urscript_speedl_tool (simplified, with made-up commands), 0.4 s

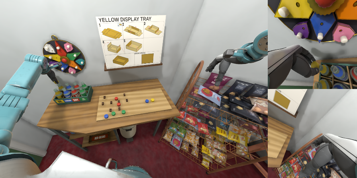R 382 256 354, 0 100 0, 26 0 96, 96, tips 15 -12 123, 21 106 124, 4 106 125. L -583 422 521, 0 100 -1, 75 -1 -66, 21, tips 15 -28 124, 21 -66 125, 4 -64 125. Base. Camera 594, 0 70 72, 100 0 0

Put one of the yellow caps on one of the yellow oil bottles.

right: speedl(in_tool([0.000, 0.000, 0.000, 0.00, 0.00, 0.00]), a=5)
right: rq_move(0)
right: set_thumb([0.000, 0.000, 0.000])
right: set_index([0.000, 0.000, 0.000])
right: set_middle([0.000, 0.000, 0.000])
left: speedl(in_tool([-0.003, -0.004, 0.023, 0.00, 0.02, -0.02]), a=5)
left: rq_move(238)
left: set_thumb([-0.003, -0.002, 0.000])
left: set_index([0.000, 0.000, 0.000])
left: set_middle([0.000, 0.000, 0.000])
set_base([0.000, 0.000, 0.000])
